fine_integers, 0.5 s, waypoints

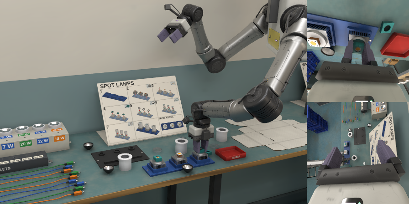R 555 7 493, 63 50 -60, 56 -82 -10, 94. L 394 225 63, 0 0 -100, -87 -48 0, 26. Base. Camera 478 1698 746, 8 -95 -31, -100 -8 1
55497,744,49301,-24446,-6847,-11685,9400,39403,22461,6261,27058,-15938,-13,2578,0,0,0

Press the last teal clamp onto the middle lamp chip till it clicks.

55471,744,49278,-24449,-6850,-11686,9400,39224,22313,6740,27001,-16012,-60,3878,-20,-10,5
